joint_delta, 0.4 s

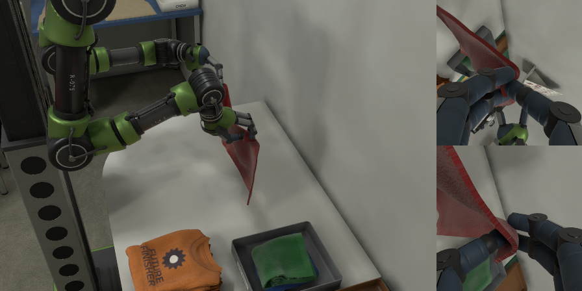R joints -1 -20 130 10 -100 7, 450 -188 323, 77 7 -64, 64 -17 75, 0, tips 0 -5 141, 12 7 144, -12 6 144. L joints 10 -21 105 108 -56 100, 451 74 324, 43 -80 -42, 59 -10 80, 0, tips 0 1 144, 12 -3 146, -12 -5 146. Torso joints 838. Base. Camera 62 -1128 1152, 23 72 -65, 95 -30 0

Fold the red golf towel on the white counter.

Rt500520487i500483491m500483492 L500500500501501500500t500471480i500523486m500524486 B500500500
